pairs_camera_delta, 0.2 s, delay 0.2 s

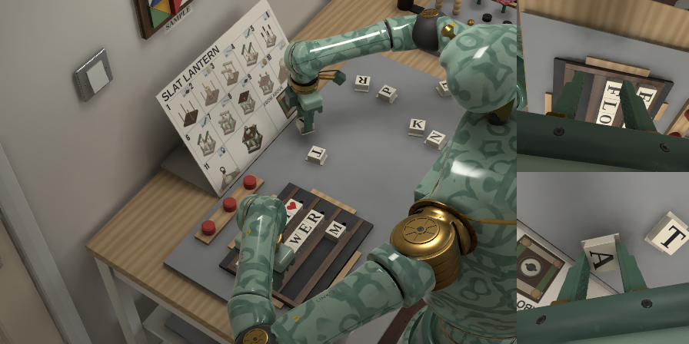R 115 -128 1922, 5 63 77, 35 71 -61, 33. L 17 214 1567, 5 64 77, -81 -42 41, 44. Base. Camera 1457, -5 -64 -76

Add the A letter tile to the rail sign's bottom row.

R: position x=+18 y=+39 z=-49 rotation rx=+1.9 ry=+20.6 rz=+24.6 grip=-33 | L: position x=+0 y=+0 z=+0
